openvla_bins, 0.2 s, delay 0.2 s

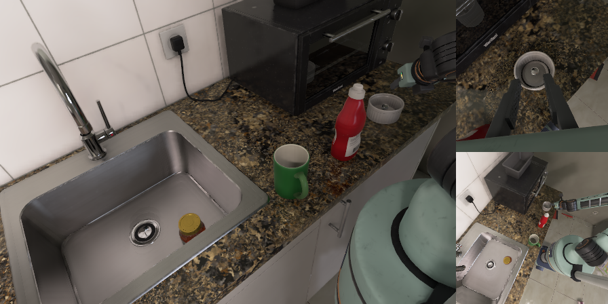R 476 -182 819, 9 6 99, 99 -8 -8, 31. Camera 801, -11 -72 -68

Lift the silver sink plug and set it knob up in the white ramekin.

128 128 128 128 128 128 100
